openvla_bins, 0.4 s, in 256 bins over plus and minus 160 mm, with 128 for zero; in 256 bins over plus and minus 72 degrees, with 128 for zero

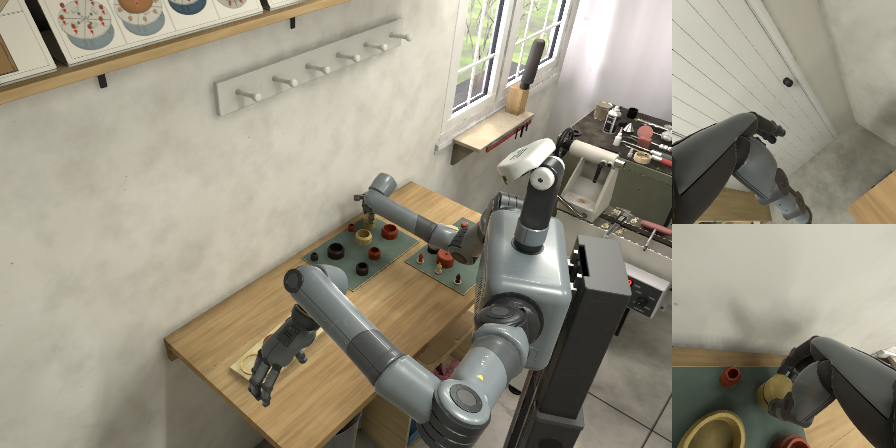R 123 -30 2099, 0 80 59, -15 -59 79, 34, tips 18 21 124, 26 71 124, 6 70 125, -14 43 56. L -113 302 1161, -2 80 61, 74 -40 54, 96, tips 17 13 122, 29 -106 123, 6 -107 125, -18 -107 121. Camera 2169, 2 -80 -60

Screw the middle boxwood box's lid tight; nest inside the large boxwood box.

130 128 128 129 58 75 50 128 128 128 128 128 128 128 128 128 128 128 128 128 128 128 128 128 128 255 128 128 128 128 128 128 128 128 128 128 128 128
